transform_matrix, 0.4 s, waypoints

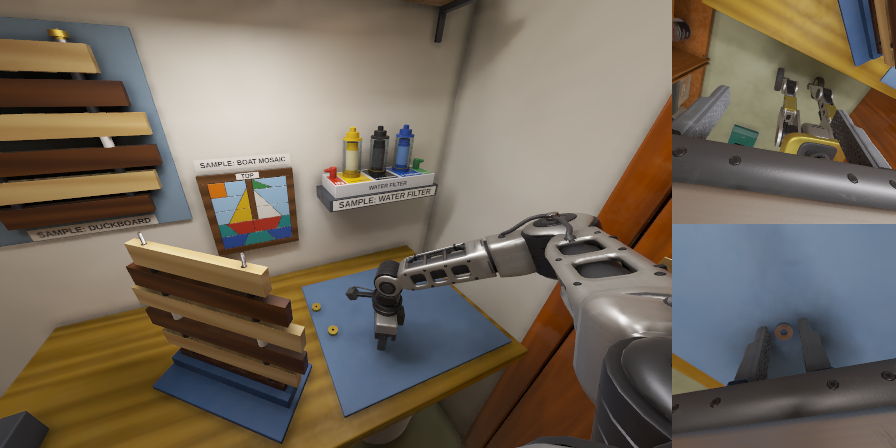R 386 -356 21, 0 0 -100, 77 -64 0, 31. L 330 220 446, 0 0 -100, 0 -100 0, 110. Base. Head -32 29. Camera 117 -48 579, 74 -47 -48, -53 -85 0
right matrix: 0.642 0.767 0.000 0.386 0.767 -0.642 0.002 -0.356 0.001 -0.001 -1.000 0.021; gripper: 0.031
left matrix: 1.000 0.001 0.000 0.330 0.001 -1.000 0.000 0.220 0.000 0.000 -1.000 0.446; gripper: 0.110
base: 0.000 0.000 0.000
head: -0.560 0.500

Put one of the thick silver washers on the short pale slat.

right matrix: 0.642 0.767 0.007 0.386 0.767 -0.642 -0.003 -0.356 0.002 0.007 -1.000 0.021; gripper: 0.000
